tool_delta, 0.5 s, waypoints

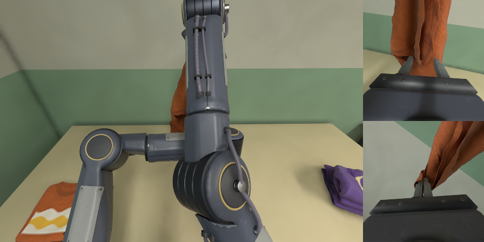R 70 79 590, 13 31 94, -79 61 -9, 2. L 80 344 525, -20 21 96, 98 0 21, 56. Base. Head 0 36. Camera 707, 0 58 81, 100 0 0

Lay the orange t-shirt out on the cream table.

R500500500500501499498 L499499517503500499500
